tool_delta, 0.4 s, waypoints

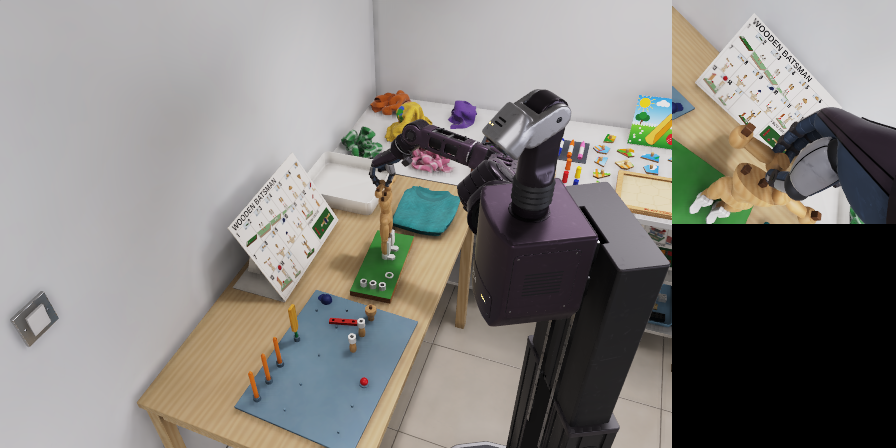R 61 1019 1415, 0 100 0, -94 0 34, 14, tips 14 27 103, 20 54 105, 5 53 105, -9 36 47, -18 35 42. Base. Camera 1335, -5 63 77, 100 8 0

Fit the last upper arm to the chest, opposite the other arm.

R514496517499501502486t501516494i498491497m500492497r500499500l500500500 B500500500
